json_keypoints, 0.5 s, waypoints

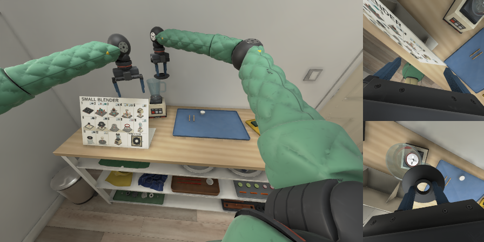R 968 -277 342, -1 0 -100, 13 -99 0, 44. L 799 -55 320, 0 0 -100, 0 -100 0, 110. Base. Camera 146 -40 596, 71 -34 -62, -42 -91 0
{"right": {"points": [969.5, -276.7, 462.4, 963.9, -245.1, 342.5, 972.5, -308.3, 342.4]}, "left": {"points": [799.0, -55.8, 440.0, 798.8, -120.5, 319.9, 798.7, 9.5, 320.2]}, "base": [0.0, 0.0, 0.000]}

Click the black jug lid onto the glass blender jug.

{"right": {"points": [1022.3, -225.5, 445.5, 1017.2, -196.9, 325.4, 1026.3, -254.9, 325.6]}, "left": {"points": [798.9, -54.8, 440.0, 798.8, -119.6, 319.9, 798.7, 10.4, 320.1]}, "base": [-0.1, -0.1, -0.001]}
